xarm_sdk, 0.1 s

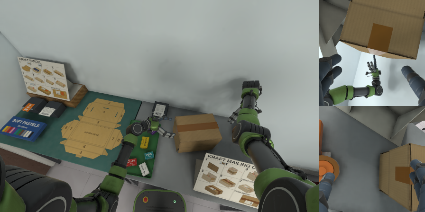R 575 -477 229, -47 23 -85, -27 88 39, 126, tips 0 -75 145, 12 74 147, -12 74 146. L 508 -47 233, 5 -93 -36, 98 11 -16, 105, tips 0 62 146, 12 -60 147, -12 -60 147. Base. Camera 108 2 997, 59 3 -81, 6 -100 0
right.set_servo_cartesian([575.5, -477.1, 229.5, 155.6, -20.6, -153.7])
right.set_gripper_position(850)
right.move_thumb(0.0, -75.2, 145.1)
right.move_index(11.5, 73.8, 146.5)
right.move_middle(-11.5, 73.9, 146.5)
left.set_servo_cartesian([508.2, -46.6, 233.2, -156.6, 66.6, 118.1])
left.set_gripper_position(707)
left.move_thumb(0.0, 61.7, 145.6)
left.move_index(11.5, -60.4, 146.8)
left.move_middle(-11.5, -60.3, 146.6)
base.move(0.0, 0.0, 0.0)

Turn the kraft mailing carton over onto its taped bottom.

right.set_servo_cartesian([575.9, -477.2, 198.5, 155.7, -20.6, -153.8])
right.move_thumb(0.0, -75.4, 145.0)
right.move_index(11.5, 74.1, 146.4)
right.move_middle(-11.5, 74.2, 146.4)
left.set_servo_cartesian([508.4, -46.5, 202.5, -156.6, 66.6, 118.1])
left.set_gripper_position(709)
left.move_thumb(0.0, 62.0, 145.4)
left.move_index(11.5, -60.1, 146.6)
left.move_middle(-11.5, -60.6, 146.5)
base.move(0.0, 0.2, 0.0)
